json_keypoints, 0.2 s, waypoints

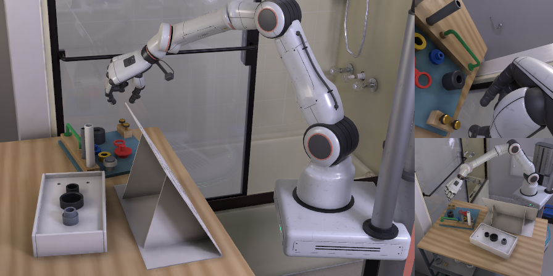R 679 -432 152, 14 -46 -88, 96 29 1, 24, tips 21 35 177, 21 98 178, 9 62 105, -14 57 93, -30 56 84. Base. Camera 402 1439 886, -1 -91 -42, -100 -1 4
{"arm": {"points": [661.5, -376.6, 257.2, 657.7, -437.8, 151.7, 699.6, -425.3, 152.0], "thumb": [21.1, 34.8, 176.7], "index": [21.3, 97.9, 178.3], "middle": [8.9, 61.8, 105.4], "ring": [-14.0, 57.4, 93.4], "little": [-30.4, 55.7, 84.4]}, "base": [0.0, 0.0, 0.000]}

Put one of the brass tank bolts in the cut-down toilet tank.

{"arm": {"points": [664.0, -377.2, 243.8, 661.2, -441.2, 140.0, 703.2, -428.2, 140.1], "thumb": [21.2, 34.7, 176.8], "index": [20.9, 98.4, 178.4], "middle": [8.7, 61.8, 104.5], "ring": [-14.1, 57.4, 93.6], "little": [-30.0, 55.8, 84.3]}, "base": [0.0, 0.1, 0.000]}
